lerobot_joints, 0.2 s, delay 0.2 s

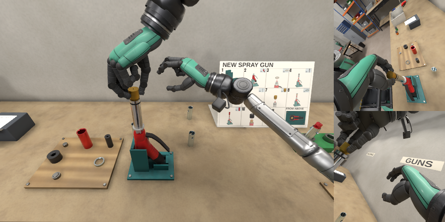R joints 65 35 -43 91 123 -26 -59, 648 3 1011, 42 76 -49, 25 43 87, 45, tips 15 17 124, 23 77 125, 6 77 125, -10 40 66, -22 39 59. L joints 153 0 -132 72 133 -113 154, 508 80 1044, 2 0 -100, 33 -94 0, 17, tips 15 -29 125, 24 -61 126, 6 -61 125, -10 -43 56, -22 -41 51. Torso joints 156. Base. Head 0 22. Camera 201 0 1210, 81 0 -59, 0 -100 0
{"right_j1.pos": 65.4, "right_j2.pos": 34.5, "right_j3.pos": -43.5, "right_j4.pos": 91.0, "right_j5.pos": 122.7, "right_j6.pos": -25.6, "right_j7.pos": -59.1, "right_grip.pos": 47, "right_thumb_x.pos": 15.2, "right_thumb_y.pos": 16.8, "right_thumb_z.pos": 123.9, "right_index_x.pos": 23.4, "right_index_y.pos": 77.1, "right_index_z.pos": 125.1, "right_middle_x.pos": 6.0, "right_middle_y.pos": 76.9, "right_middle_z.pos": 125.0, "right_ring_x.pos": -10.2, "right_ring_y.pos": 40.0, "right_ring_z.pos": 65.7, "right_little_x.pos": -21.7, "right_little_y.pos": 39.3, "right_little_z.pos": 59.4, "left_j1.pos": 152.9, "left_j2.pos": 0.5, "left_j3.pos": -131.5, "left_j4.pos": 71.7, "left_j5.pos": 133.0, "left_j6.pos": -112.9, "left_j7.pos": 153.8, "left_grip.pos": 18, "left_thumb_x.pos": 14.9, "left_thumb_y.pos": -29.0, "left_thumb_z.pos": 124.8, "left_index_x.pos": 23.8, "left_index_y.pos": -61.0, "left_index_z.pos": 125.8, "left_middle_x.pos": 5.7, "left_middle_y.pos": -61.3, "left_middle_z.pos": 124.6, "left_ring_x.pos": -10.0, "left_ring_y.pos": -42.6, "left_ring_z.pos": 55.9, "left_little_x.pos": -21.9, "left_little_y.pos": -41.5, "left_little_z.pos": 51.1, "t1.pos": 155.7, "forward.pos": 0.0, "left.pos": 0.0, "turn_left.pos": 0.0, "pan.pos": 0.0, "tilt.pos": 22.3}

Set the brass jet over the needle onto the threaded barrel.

{"right_j1.pos": 65.8, "right_j2.pos": 34.7, "right_j3.pos": -43.7, "right_j4.pos": 91.2, "right_j5.pos": 122.5, "right_j6.pos": -25.4, "right_j7.pos": -58.6, "right_grip.pos": 47, "right_thumb_x.pos": 15.3, "right_thumb_y.pos": 16.5, "right_thumb_z.pos": 124.0, "right_index_x.pos": 23.8, "right_index_y.pos": 77.0, "right_index_z.pos": 125.2, "right_middle_x.pos": 6.0, "right_middle_y.pos": 77.3, "right_middle_z.pos": 125.1, "right_ring_x.pos": -10.3, "right_ring_y.pos": 40.0, "right_ring_z.pos": 66.3, "right_little_x.pos": -20.7, "right_little_y.pos": 38.8, "right_little_z.pos": 59.6, "left_j1.pos": 153.4, "left_j2.pos": 4.0, "left_j3.pos": -127.0, "left_j4.pos": 77.2, "left_j5.pos": 125.9, "left_j6.pos": -111.1, "left_j7.pos": 148.1, "left_grip.pos": 2, "left_thumb_x.pos": 16.8, "left_thumb_y.pos": -44.5, "left_thumb_z.pos": 119.7, "left_index_x.pos": 22.3, "left_index_y.pos": -51.5, "left_index_z.pos": 122.8, "left_middle_x.pos": 5.7, "left_middle_y.pos": -57.3, "left_middle_z.pos": 123.6, "left_ring_x.pos": -10.1, "left_ring_y.pos": -42.8, "left_ring_z.pos": 55.4, "left_little_x.pos": -21.5, "left_little_y.pos": -41.5, "left_little_z.pos": 51.3, "t1.pos": 154.2, "forward.pos": 0.0, "left.pos": 0.0, "turn_left.pos": 0.0, "pan.pos": 0.0, "tilt.pos": 22.2}
